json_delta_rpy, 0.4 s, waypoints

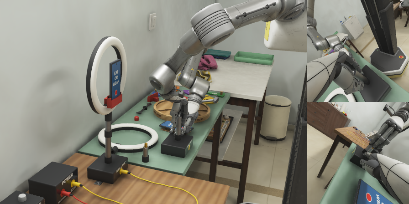R 405 151 792, 5 17 -98, 23 96 17, 39, tips 30 105 101, 29 155 104, 5 166 110, -19 156 105. L 427 287 897, 0 2 -100, 36 93 1, 28, tips 15 -29 134, 25 -73 135, 6 -73 135, -11 -73 132. Base. Camera 173 1708 1490, 23 -91 -33, -97 -26 4

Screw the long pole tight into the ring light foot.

{"right": {"position": {"x": -0.7, "y": -3.4, "z": -7.0}, "rotation": {"roll": -2.8, "pitch": 1.1, "yaw": -0.4}, "grip": 0.23, "thumb": {"thumb_x": -0.1, "thumb_y": 0.0, "thumb_z": 0.0}, "index": {"index_x": 0.1, "index_y": 0.4, "index_z": -0.3}, "middle": {"middle_x": -1.9, "middle_y": -20.0, "middle_z": 17.8}, "ring": {"ring_x": 0.0, "ring_y": 0.2, "ring_z": -0.2}}, "left": {"position": {"x": 0.7, "y": 0.4, "z": -0.8}, "rotation": {"roll": -0.8, "pitch": -0.5, "yaw": 36.4}, "thumb": {"thumb_x": 0.3, "thumb_y": 0.2, "thumb_z": -0.2}, "index": {"index_x": 0.0, "index_y": 0.7, "index_z": 0.0}, "middle": {"middle_x": 0.0, "middle_y": 0.5, "middle_z": -0.2}, "ring": {"ring_x": 0.0, "ring_y": 0.3, "ring_z": 0.0}}, "base": {"forward": -0.1, "left": -0.1, "turn_left": 0.0}}
